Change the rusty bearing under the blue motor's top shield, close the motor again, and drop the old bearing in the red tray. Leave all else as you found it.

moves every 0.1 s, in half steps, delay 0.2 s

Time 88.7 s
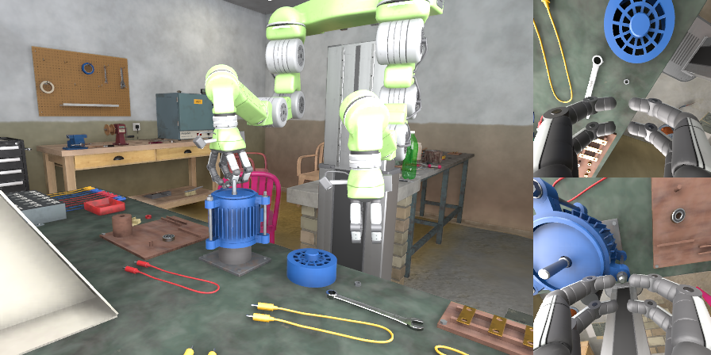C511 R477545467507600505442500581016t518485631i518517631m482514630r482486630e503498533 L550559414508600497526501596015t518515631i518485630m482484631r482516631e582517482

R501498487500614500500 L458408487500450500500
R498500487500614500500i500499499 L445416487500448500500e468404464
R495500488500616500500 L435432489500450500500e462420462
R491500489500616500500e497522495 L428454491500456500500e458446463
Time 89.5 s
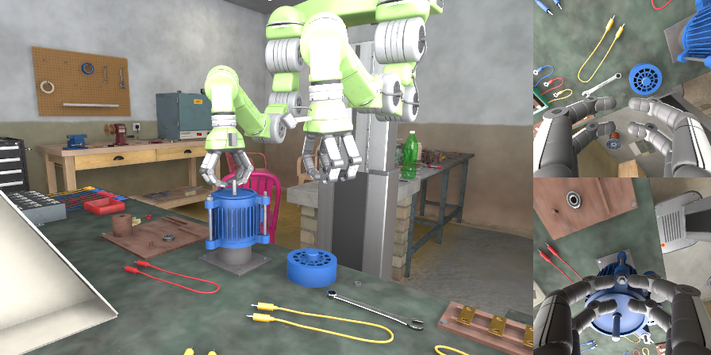C511 R475545460504600492590500544015t518484631i518515630m482515631r482485630e502510531 L528530408509600503462500593015t518515631i518485630m482484631r482516631e568486467

R488498505500616500500
R486498507500616500500
R486498509500616500500
R488500514500614500500
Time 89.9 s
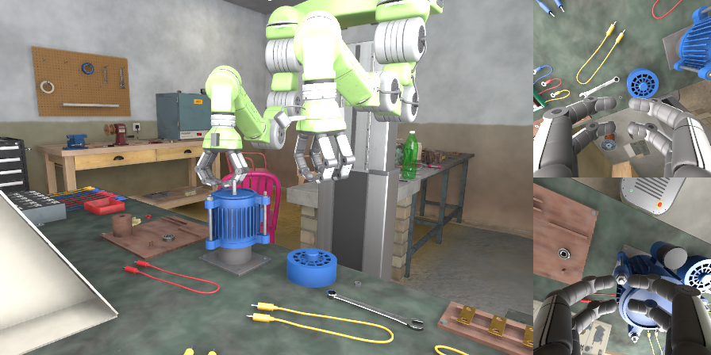C511 R472544460497600492592500460015t518484631i518515630m482515631r482485630e501515529 L526530408508600504459500591015t518515631i518485630m482484631r482516631e566485466

R491500516500614500500
R494498519500616500500
R499498520500614500500
R504498520500614500500
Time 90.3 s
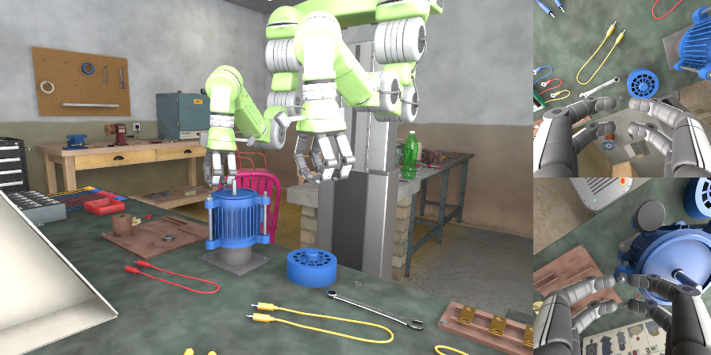C511 R469545463492600497528500404015t518484631i518515630m482515631r482485630e502515529 L526530408508600504459499591015t518515631i518485630m482484631r482516631e566485466

R507498517500616500500
R508500515500616500500
R511500515500616500500
R514498512500614500500
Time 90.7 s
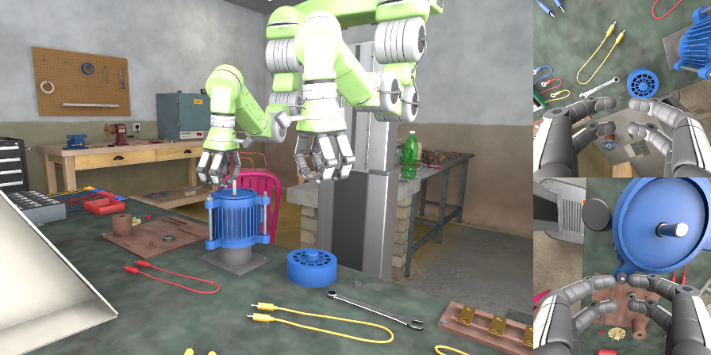C511 R470544467493600505445500417015t518484631i518515630m482515631r482485630e502510530 L526530408508600504459499591015t518515631i518485630m482484631r482516631e566485466

R513498509500600500500
R512500508500576500500
R507498504500548500500
R503498503500520500500
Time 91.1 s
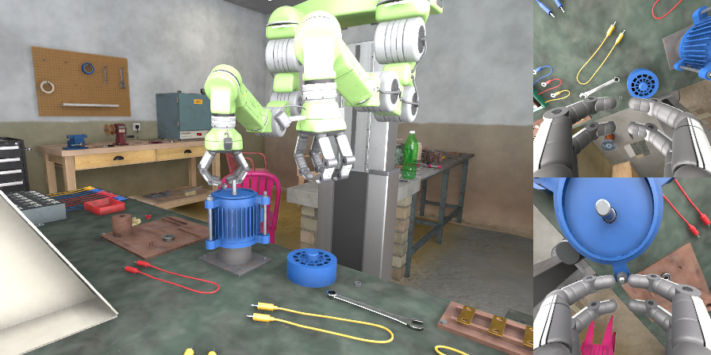C511 R472545469498600509402500480015t518484631i518515630m482515631r482485630e503505531 L526530408508600504459499591015t518515631i518485630m482484631r482516631e566485466

hold
hold
Rt500503500i500498500m500497500r500503500
Rt500505500i500495500m500495500r500505500
Rt500505500m500495500
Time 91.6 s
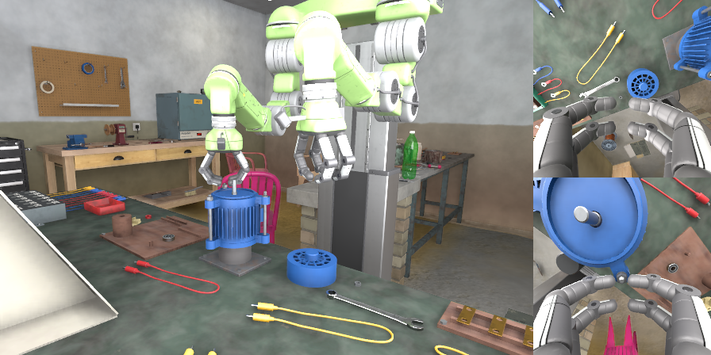C511 R473545469500600509400500494015t518484631i518515630m482515631r482485630e503504531 L526530408508600504459499591015t518515631i518485630m482484631r482516631e566485466

R500498503500498500500t500504500i500495500m500495500r500505500
R500498503500496500500t500499500i500501500m500495500r500505500
R500500503500492500500m500495500r500505500
R499500502500478500500t500500499i500499499m500498500r500502500
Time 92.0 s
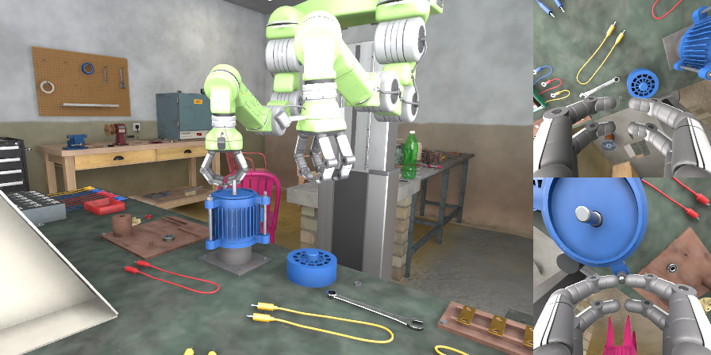C511 R473544469499600509400500493007t518489631i518512631m482509631r482491631e503504531 L526530408508600504459500591015t518515631i518485630m482484631r482516631e566485466

R494500500500458500500t500504498i500493497m500496497r500504497
R491500498500428500500
R488498495500402500500t500504498m500496497r500504497
R488500492500390500500t500505498i500493497m500496498r500504498
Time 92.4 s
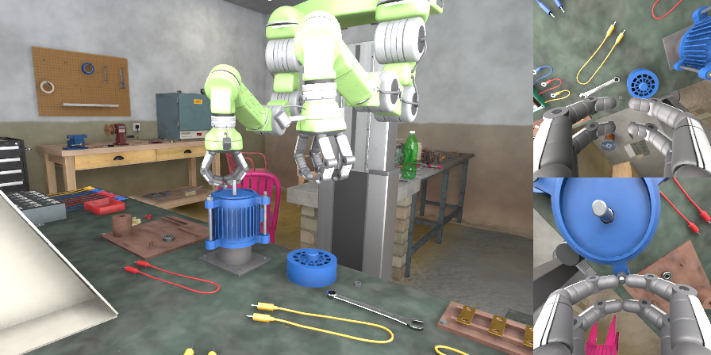C511 R472544468497600509405500470008t518488631i518512630m482506630r482493630e503504531 L526530408508600504459500591015t518515631i518485630m482484631r482516631e566485466

R489500491500388500500t500505497i500492496m500495497r500505497
R494500489500386500500t500506497i500491496m500494497r500506497
R496500486500388500500i500490495m500493496r500506496
R501500487500388500500t501507496i500489494r500507496
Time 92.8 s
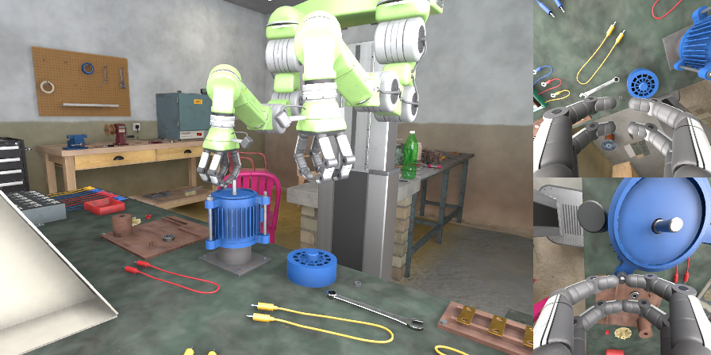C511 R469544466492600504458500409007t518489631i518512631m482506630r482494629e503503532 L526530408508600504459500591015t518515631i518485630m482484631r482516631e566485466

R503500487500388500500i500488494m500492495r500508495
R506500487500388500500
R509500489498388499500t500508495i500487492m500491494r500509494
R512500492498386499500
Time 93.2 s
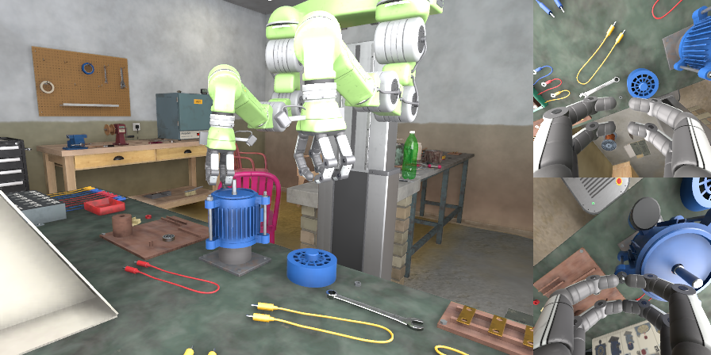C511 R469544462492600497540501408007t519489631i518512631m482506629r482494629e503501533 L526530408508600504459500591015t518515631i518485630m482484631r482516631e566485466

R514500493499388502500t499509494i500485491m500489493r500511493
R515500498499388502500
R517500499500388500500
R517500502500388500500
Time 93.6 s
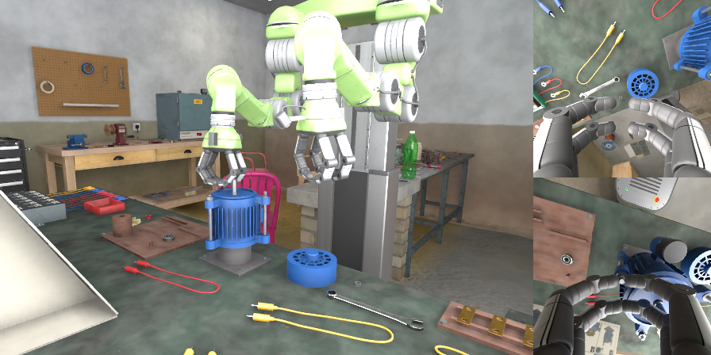C511 R472544460497600492595500469007t518489631i518511631m482506629r482494629e504499534 L526530408508600504459500591015t518515631i518485630m482484631r482516631e566485466

R516500506500386500500e498494499
R516500509500386500500e497502497
R514500512500388500500e497500497
R511500515498388499500e497498497
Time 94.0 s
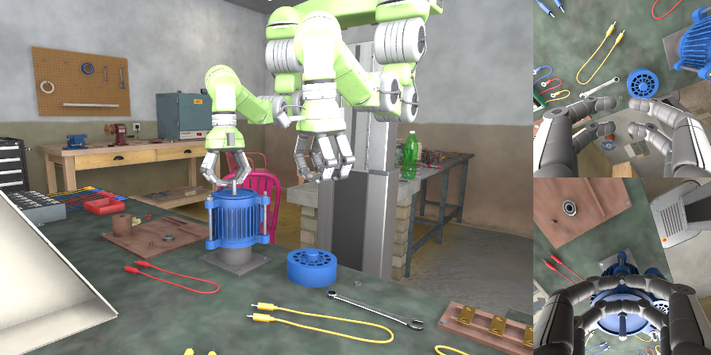C511 R475544460504600493586500552007t518489631i518512631m482506629r482494629e504496534 L526530408508600504459500591015t518515631i518485630m482484631r482516631e566485466

R510500516500388500500e497498495
R506500518500388500500e497496495
R503500518501388498500e497496495
R500500518500388500500
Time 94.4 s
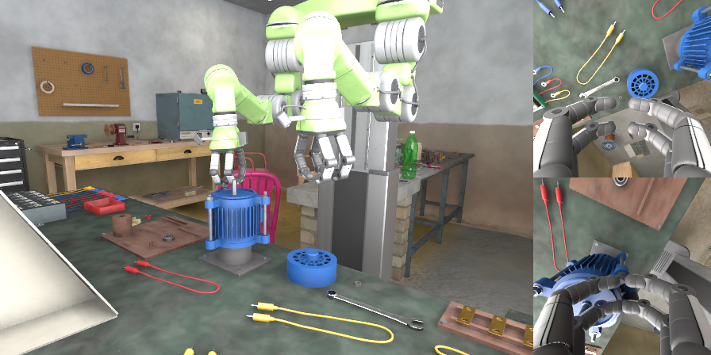C511 R477544463508600498518500598007t518489631i518511631m482506629r482494629e503496534 L526530408508600504459500591015t518515631i518485630m482484631r482516631e566485466

R497500519500386500500e500492497
R493500518500386500500t501510494i500484490m500488492r500512492e498498496
R490500515501386498500e498500496
R488500511500388500500
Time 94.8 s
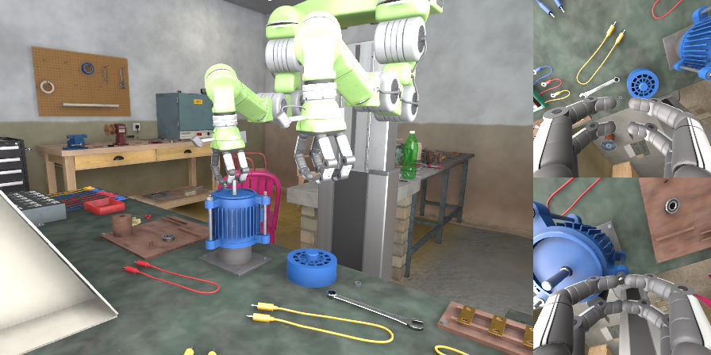C511 R477544467506600505438500579007t518489631i518511631m482506629r482494629e503494534 L526530408508600504459499591015t518515631i518485630m482484631r482516631e566485466

R486500509500392500500
R489500506500412500500e500494497
R492500503500440500500e501492498 Le497504497
R497500503500468500500e500488500 Le497504497
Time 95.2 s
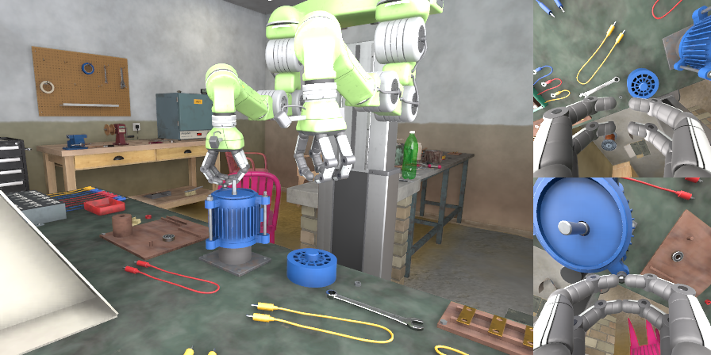C511 R474544469501600509400500509007t519489631i518511631m482506629r482494629e504492534 L526530408508600504459499591015t518515631i518485630m482484631r482516631e566485466

hold
hold
hold
Rt500507496i500488493m500491495r500509495
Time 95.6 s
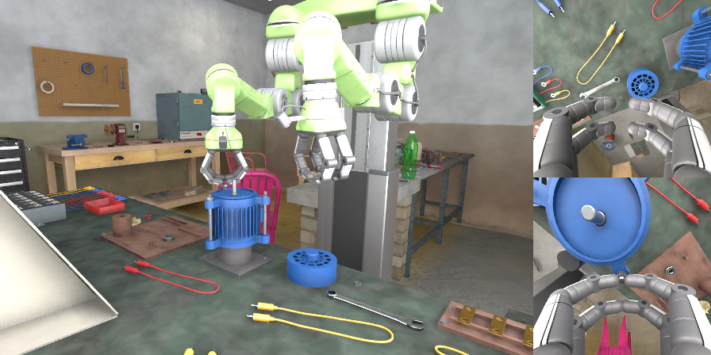C511 R473544469499600509401500488007t519489631i518511631m482506629r482494629e504490534 L526530408508600504459500591015t518515631i518485630m482484631r482516631e566486466

R502500504500504500500t500502499i500495498m500497499r500503499
R503500503500508500500t500499500i500501500m500501500r500499500
R503502503500520500500t500498500
R509500502500556500500t500497500i500502500m500502500r500498500e498522493
R514500499500594500500t500497500i500503500m500502499r500498499
R515498495500612500500t500496500i500505500m500504500r500496500
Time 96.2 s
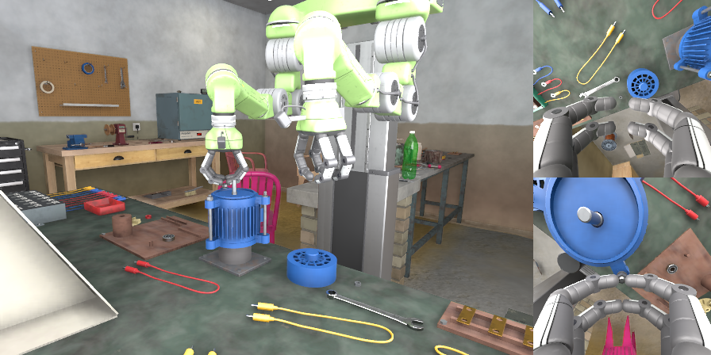C511 R473544469500600509400500496008t519488631i518512631m482507630r482493630e504491534 L526530408508600504459500591015t518515631i518485630m482484631r482516631e566486466

R514498493500616500500i500505500
R512500492502616501500t500499500i500502500m500505501r500495501
R512498489500616500500i500499500m500504501r500496501e497510497
R508498488500614500500m500504501
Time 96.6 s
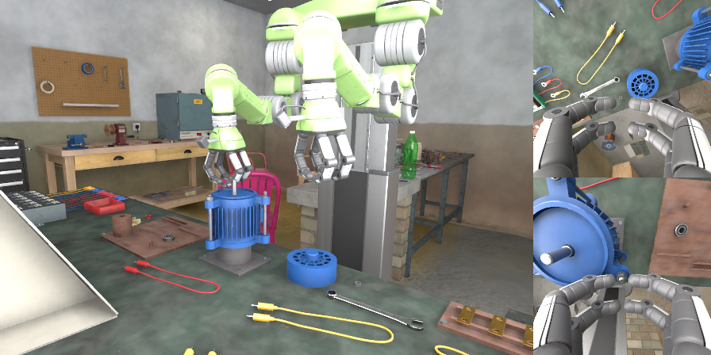C511 R476544467506600506426500567016t519484631i518516631m482510630r482490629e503497533 L526530408508600504459500591015t518515631i518485630m482484631r482516631e566486466

R503500487500616500500
R499500486500616500500r500499500e498522496
R495498485500614500500
R492498488500616500500
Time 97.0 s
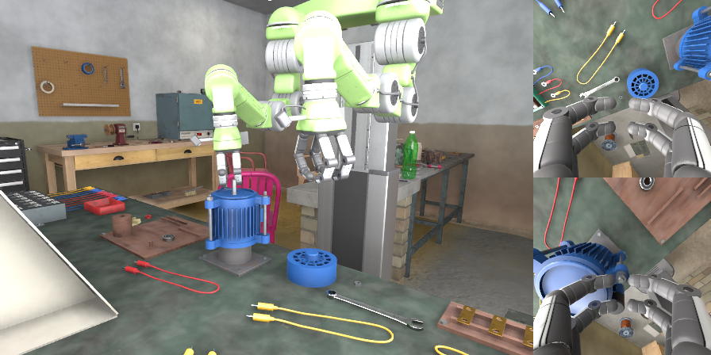C511 R478544464509600500503500600015t519484631i518516631m482514631r482486630e503502532 L526530408508600504459500591015t518515631i518485630m482484631r482516631e566486466

R491498489500616500500
R488498492499616502500
R487500497499616502500
R484500500500616500500e498512496
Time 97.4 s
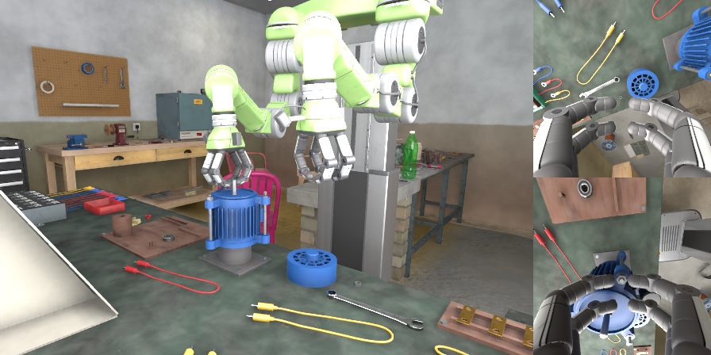C511 R476544461506600494578500562015t519484631i518515631m482515631r482485630e502507532 L526530408508600504459500591015t518515631i518485630m482484631r482516631e566486466

R483498501500614500500e500502494
R485498505500614500500e500502497
R486500509500616500500e501500498
R488498514500616500500e501494498
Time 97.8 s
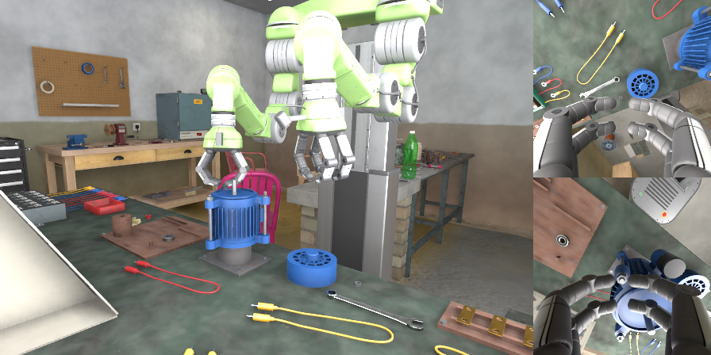C511 R472544460498600492598500480015t519484631i518515631m482515631r482485630e502510531 L526530408508600504459500591015t518515631i518485630m482484631r482516631e566486466

R491498516500616500500e498494499
R494500516500616500500
R497500519500614500500
R500498518500614500500
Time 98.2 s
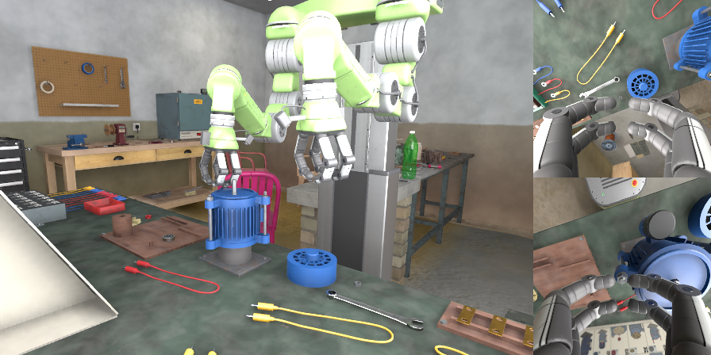C511 R469544462492600496548500412015t519484631i518515631m482515631r482485630e502510531 L526530408508600504459499591015t518515631i518485630m482484631r482516631e566486466

R504498517500616500500
R507500517500614500500
R510498516500614500500
R514498515500616500500
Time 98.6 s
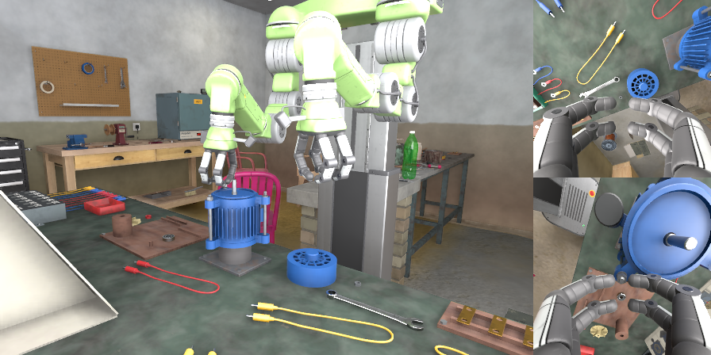C511 R469544466492600503464500407015t519484631i518515631m482515631r482485630e502510530 L526530408508600504459499591015t518515631i518485630m482484631r482516631e566486466

R516498512500612500500
R512498508500588500500
R507498504500560500500
R506500502500532500500
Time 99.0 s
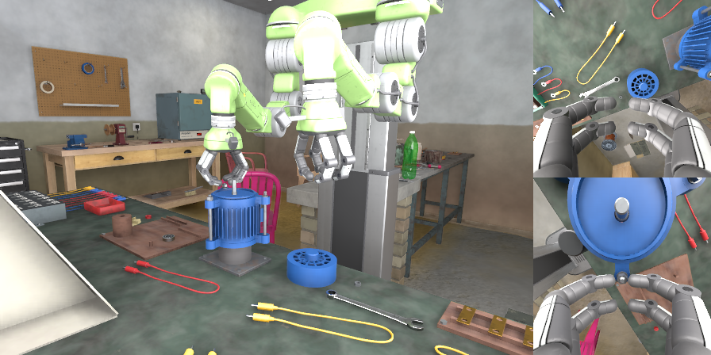C511 R472544468497600508406500466015t519484631i518515631m482515631r482485630e503505531 L526530408508600504459500591015t518515631i518485630m482484631r482516631e566486466

hold
hold
R500498503
hold
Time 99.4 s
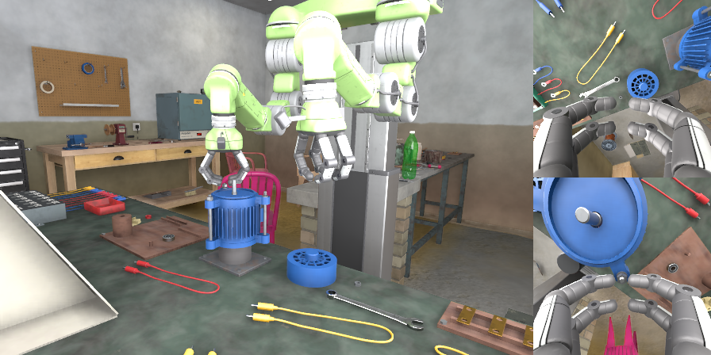C511 R473544469500600509400500494015t519484631i518515631m482515631r482485630e502504531 L526530408508600504459499591015t518515631i518485630m482484631r482516631e566486466

hold
Rt499505500i500495500m500495500r500505500
hold
Rt500505500i500495500m500495500
Rt500504500i500495500m500495500r500505500
R500500503500496500500t500499500i500500499m500495500r500505501
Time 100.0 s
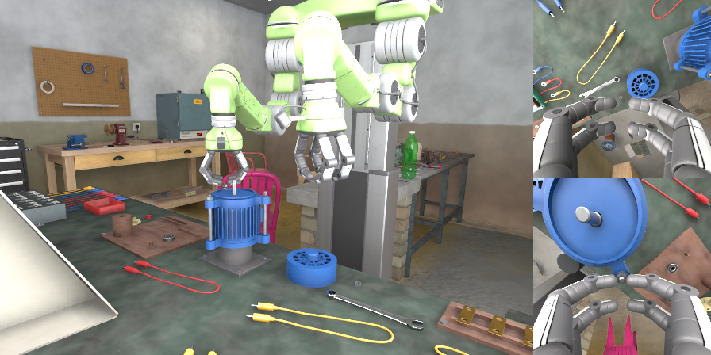C511 R473544469500600509400500494009t518488631i518512631m482512631r482488630e502504531 L526530408508600504459500591015t518515631i518485630m482484631r482516631e566486466

R500500503500492500500i500500499m500495500r500505500
R497502503500478500500t500501499i500496498m500498499r500501499
R494500500500458500500t500504498i500493497m500496497r500504497
R491498498500428500500m500496496
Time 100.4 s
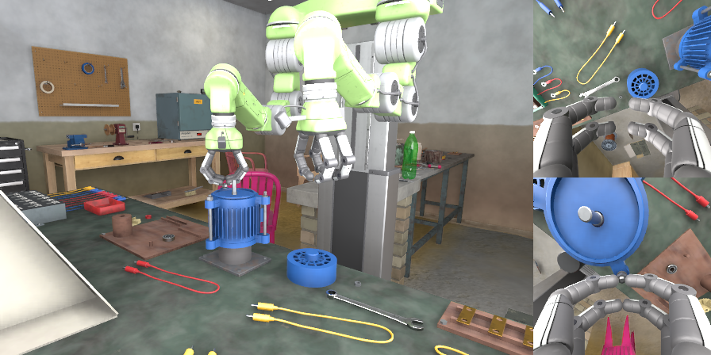C511 R473544469500600509400500491008t518488631i518512631m482507631r482493631e502504531 L526530408508600504459500591015t518515631i518485630m482484631r482516631e566486466

R490500496500404500500t500505498i500493497r500504497
R490500494500392500500m500496498
R492500491499390502500t500505497i500491496m500495497r500505497
R494500489499390502500i500490495
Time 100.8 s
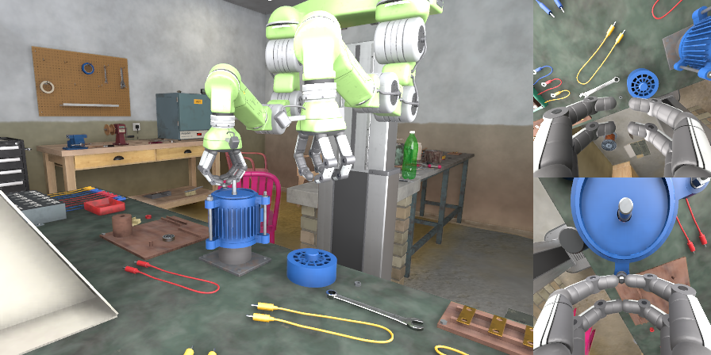C511 R471544468496600507417500444007t518489631i518511631m482506630r482494630e503503532 L526530408508600504459500591015t518515631i518485630m482484631r482516631e566486466

R498500487500392500500t500506497m500494497r500506497
R501500487500392500500i500489494m500493496r500507496
R503500487500390500500
R506500487500390500500t500507496i500487493m500492495r500508495
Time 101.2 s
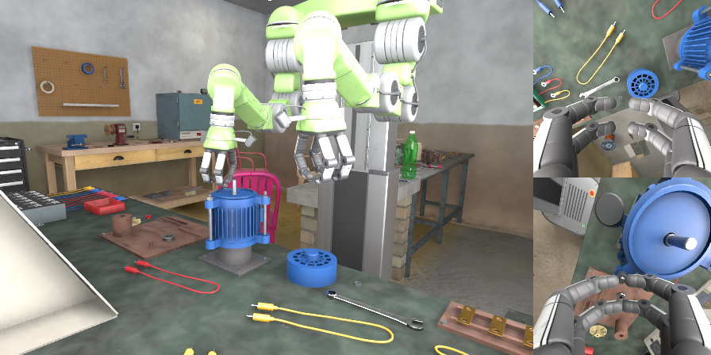C511 R469544465492600501485500401007t518489631i518511631m482506629r482494629e503502533 L526530408508600504459500591015t518515631i518485630m482484631r482516631e566486466

R509500489500390500500
R512500492499390502500t500508495i500486492m500490494r500510494
R514500493499392502500t500509495i500485491
R515500498500392500500t500509494i500484490m500489493r500511493
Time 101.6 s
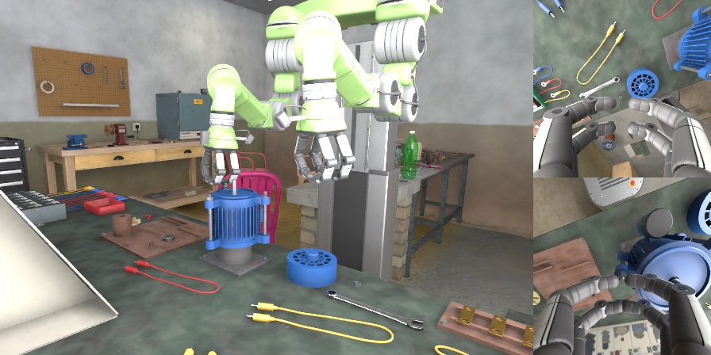C511 R470544461494600495563500422007t518489631i518511631m482506629r482494629e503500533 L526530408508600504459500591015t518515631i518485630m482484631r482516631e566486466

R517500499500390500500
R517500502500390500500
R516500506500390500500e497496497
R516500509500392500500e495502496
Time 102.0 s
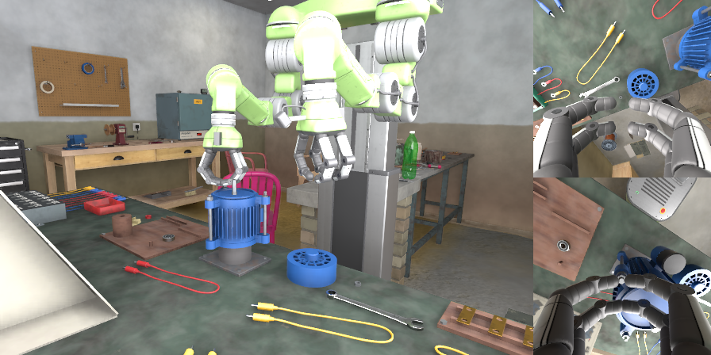C511 R473544460499600492600500493007t518489631i518511631m482506629r482494629e504497534 L526530408508600504459500591015t518515631i518485630m482484631r482516631e566486466

R514500512500392500500e497498497
R509500514500390500500e495496496
R508500515498390499500e497498495
R507500517498390499500e497496495
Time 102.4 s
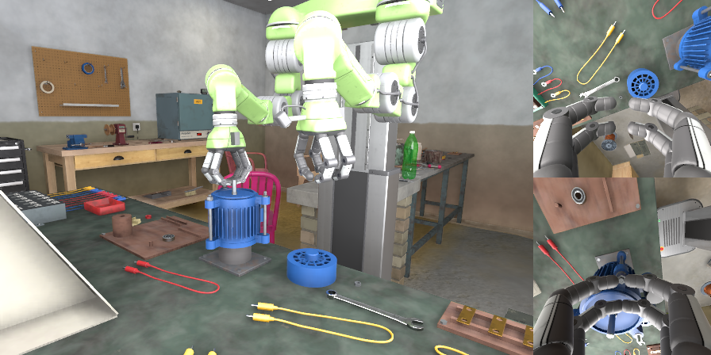C511 R476544461505600494573500568007t518489631i518511631m482506629r482494629e504496534 L526530408508600504459500591015t518515631i518485630m482484631r482516631e566486466

R503500518500390500500
R500500518500390500500e497492495
R498500517500394500500e498502493
R497500513500416500500e498500493
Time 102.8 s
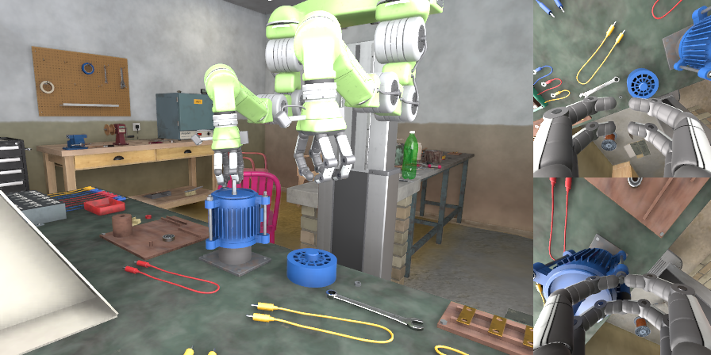C511 R478544464508600500499500600007t518489631i518511631m482506629r482494629e503495534 L526530408508600504459499591015t518515631i518485630m482484631r482516631e566486466

R498500509500442500500e498498496
R499500507500470500500
hold
hold
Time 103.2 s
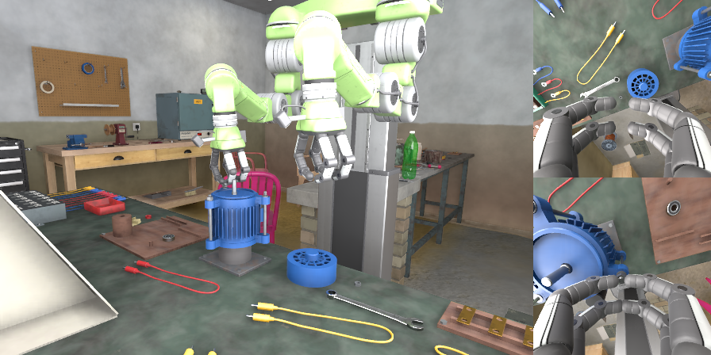C511 R477544467507600505440500580007t518489631i518511631m482506629r482494629e503494534 L526530408508600504459500591015t518515631i518485630m482484631r482516631e566486466

R502498501
Rt500508496i500486492m500491495r500509495
R500496503500500500500t500507497i500488493m500492496r500508496
R500494503i500489493m500493496r500507496
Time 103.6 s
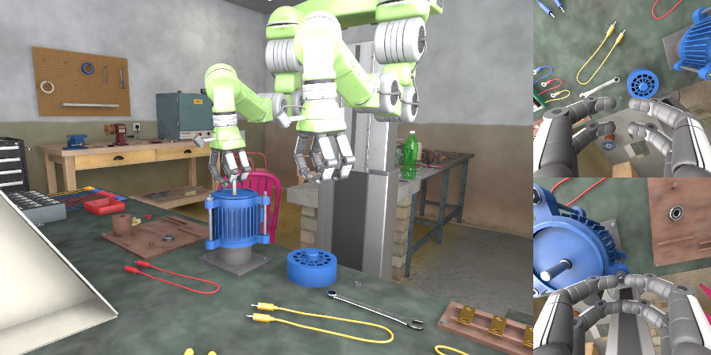C511 R477544467507600505437500578007t518489631i518511631m482506629r482494629e503494534 L526530408508600504459500591015t518515631i518485630m482484631r482516631e566486466

R502494501t501506497i500490494m500494497r500506497
R502494501
Ri500491495m500495497r500505497
hold
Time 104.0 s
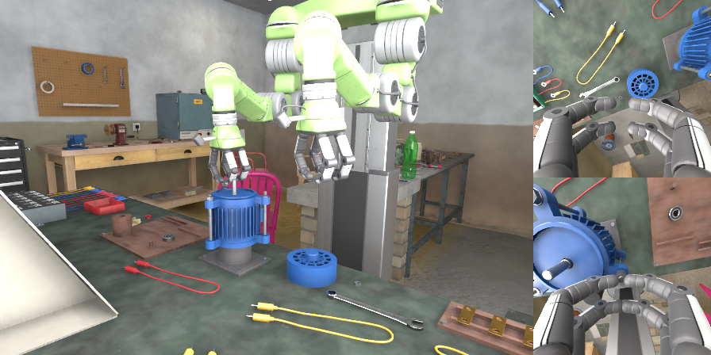C511 R477543467507600505437500578006t518489632i518511631m482506629r482494630e503494533 L526530408508600504459500591015t518515631i518485630m482484631r482516631e566486466

hold
Rt499505496i500492496
hold
hold
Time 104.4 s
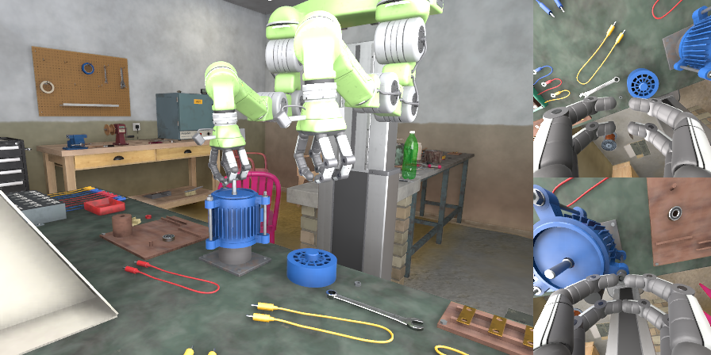C511 R477543467507600505437500578006t519488632i518510631m482506630r482494630e503494533 L526530408508600504459500591015t518515631i518485630m482484631r482516631e566486466

R502496504r500504497 L498500509
R502494504 L491500519
R502490501 L477498538
R502480501 L466498558
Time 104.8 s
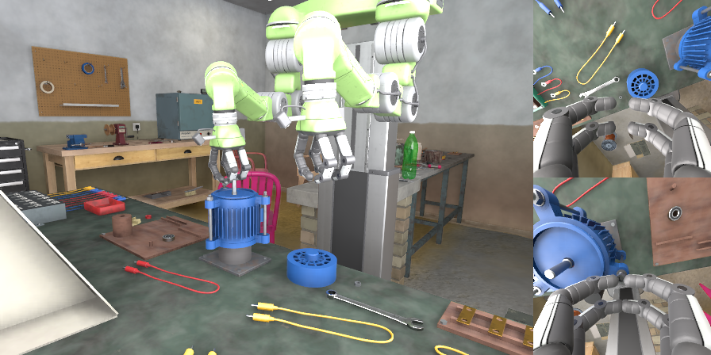C511 R477542467507600505437500578006t518488632i518510631m482506630r482494630e503493534 L526530408508600504459499591015t518515631i518485630m482484631r482516631e566486466

R497458503500502500500e495486490 L455498573e491502532
R486444507500508500500e489482488 L449498583e488510532
R448454511500520500500e475484486 L446498586e487506531
R410476515500530500500e459486483 L448500584e485500529
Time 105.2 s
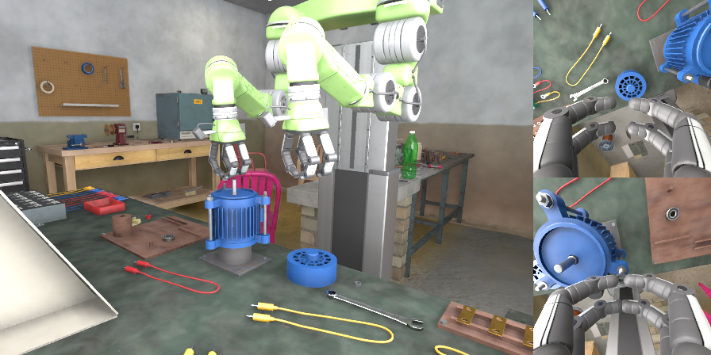C511 R477538467507600506437500578006t518488632i518510631m482506629r482494629e503491533 L519530419508600503459500591015t518515631i518485630m482484631r482516631e566486472

R393492516500536500500e451488484 L446510583e486502528
R389498518500536500500e471492491 L450524576e485512524
R391506519500536500500 L471548549
R392512517500538500500 L490564521
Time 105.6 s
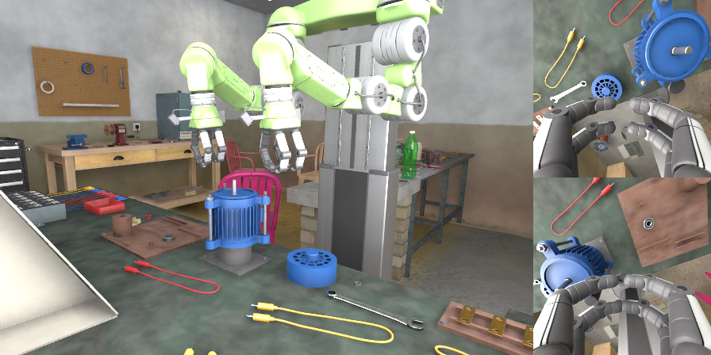C511 R460531469508600504454500589006t518488632i518510631m482506629r482494629e495488530 L507531438508600503459500591015t518515631i518485630m482484631r482516631e563487479

R398522514500540503500 L502558504
R403538514500542503500 L503542500
R413556515500546503500 L503526500
R422572514497548503500 L503512500
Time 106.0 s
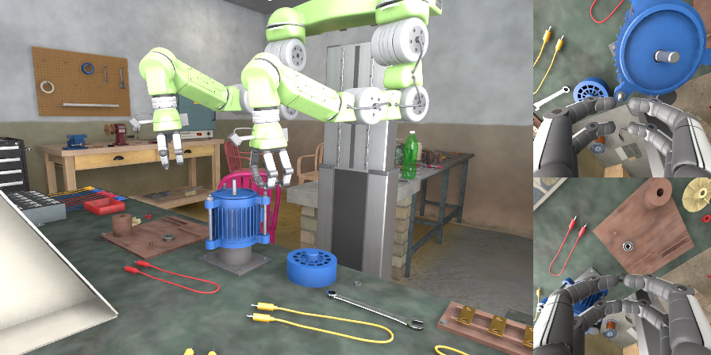C511 R436534473510600502481500598006t518488632i518510631m482506629r482494629e482488527 L503542444508600504459500591015t518515631i518485630m482484631r482516631e563494481

R440588511497546503500
R457598507500544503500 L503502503t500501500
R472604505500542503500
R485606502497538503500i499493497m500496498
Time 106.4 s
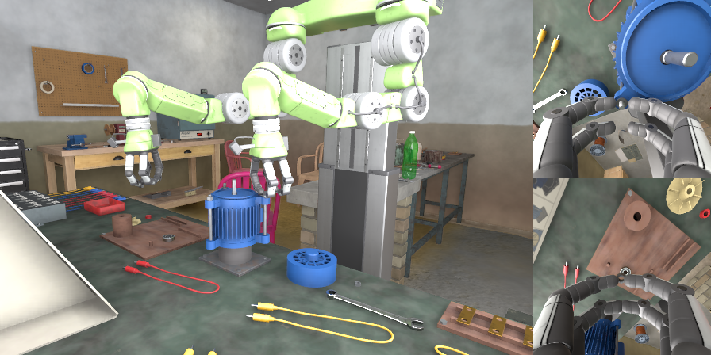C511 R419550476510600499516499599006t518488632i518510631m482506629r482494629e472496526 L503546444508600504459500591014t518515631i518485630m482484631r482516631e563496481

R496602502497526503500 L504500501t501501500
R503592500497514503500 Li500499501
R506570500
R506550500
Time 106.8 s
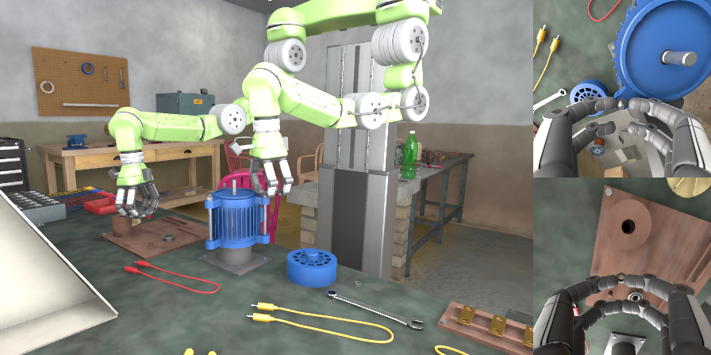C511 R414572477509600497541499591006t518488632i518511631m482506629r482494629e469504526 L503546444507600504459500591014t518516630i518485630m482484631r482516631e563496481

R504528498
R504512498 Lt499500500
Li500498501
hold
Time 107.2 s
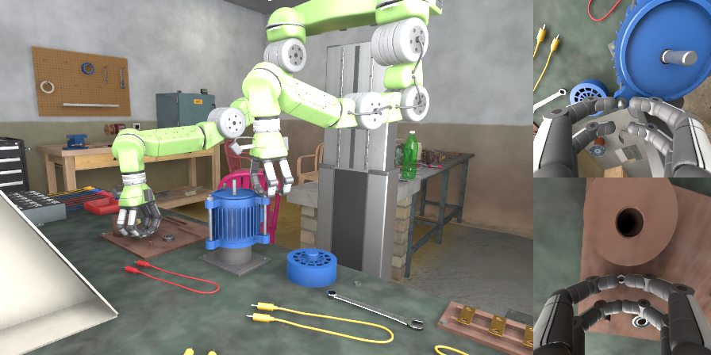C511 R414584476508600496543500590006t518489631i518511632m482506629r482494629e469506526 L503546444508600504459500591015t519516630i518485630m482484631r482516631e563496481

hold
Ri499492496
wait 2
R504498501
Lt501500501
hold
